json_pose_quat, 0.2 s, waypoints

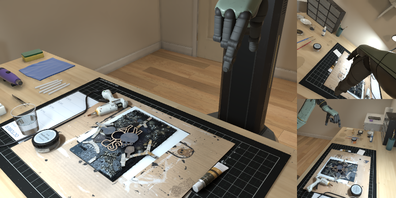R 653 294 276, 0 0 -100, 100 2 0, 76, tips 20 -10 148, 20 117 150, 8 53 90, -14 48 80. Camera 1190 528 506, -62 -60 -51, -67 74 -6
{"arm": {"position": [0.653, 0.294, 0.276], "rotation": [0.000, 0.702, 0.713, 0.000], "gripper": 0.076, "thumb": [0.020, -0.010, 0.148], "index": [0.020, 0.117, 0.150], "middle": [0.008, 0.053, 0.090], "ring": [-0.014, 0.048, 0.080]}}

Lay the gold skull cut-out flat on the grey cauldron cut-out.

{"arm": {"position": [0.661, 0.282, 0.251], "rotation": [0.000, 0.686, 0.728, 0.000], "gripper": 0.063, "thumb": [0.020, 0.001, 0.149], "index": [0.020, 0.108, 0.150]}}
